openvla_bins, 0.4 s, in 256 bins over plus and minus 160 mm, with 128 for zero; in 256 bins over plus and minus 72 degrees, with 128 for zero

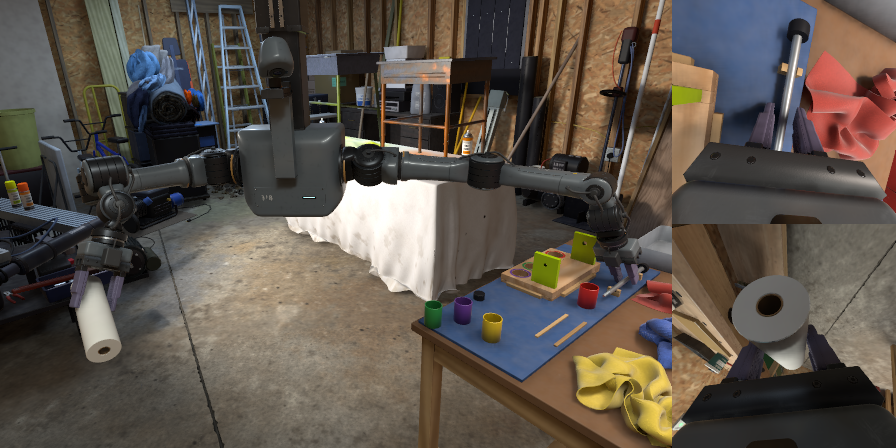R -503 165 887, -9 96 -25, 63 25 73, 59. L 797 147 1174, 50 79 36, 57 1 -82, 28. Base. Camera 613, -4 -94 -35

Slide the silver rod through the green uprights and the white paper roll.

128 128 128 128 128 128 133 128 129 129 128 128 128 1 128 128 128
